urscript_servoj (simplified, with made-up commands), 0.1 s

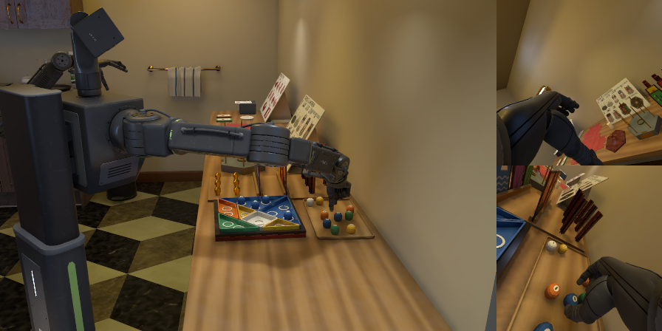R joints 90 67 -113 72 116 -32 -27, 587 -443 60, 4 2 -100, 95 32 4, 23, tips 13 15 104, 13 64 105, 5 37 62, -8 33 55, -18 32 50. L joints 141 114 -97 119 107 -58 -11, 397 430 397, 61 -22 -76, -72 26 -64, 81, tips 13 10 103, 18 -89 104, 3 -90 105, -11 -90 102, -24 -88 86. Torso joints 685. Base. Camera -541 -1108 606, 70 64 -31, 67 -74 0
right: servoj([1.5785, 1.1644, -1.9665, 1.2614, 2.0212, -0.5530, -0.4674])
right: rq_move(181)
right: set_thumb([0.013, 0.015, 0.104])
right: set_index([0.013, 0.064, 0.105])
right: set_middle([0.005, 0.037, 0.062])
right: set_ring([-0.008, 0.033, 0.055])
right: set_little([-0.018, 0.032, 0.050])
left: servoj([2.4562, 1.9822, -1.7004, 2.0713, 1.8595, -1.0095, -0.1845])
left: rq_move(0)
left: set_thumb([0.013, 0.010, 0.103])
left: set_index([0.018, -0.089, 0.104])
left: set_middle([0.003, -0.090, 0.105])
left: set_ring([-0.011, -0.090, 0.102])
left: set_little([-0.024, -0.088, 0.086])
set_torso([0.685])
set_base([0.000, 0.000, 0.0000])

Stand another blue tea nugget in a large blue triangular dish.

right: servoj([1.5200, 1.1204, -1.9292, 1.1638, 2.0821, -0.5445, -0.5479])
right: rq_move(182)
right: set_thumb([0.013, 0.014, 0.104])
right: set_little([-0.017, 0.032, 0.049])
left: servoj([2.4567, 1.9835, -1.6998, 2.0717, 1.8607, -1.0107, -0.1853])
set_base([0.000, 0.000, -0.0001])
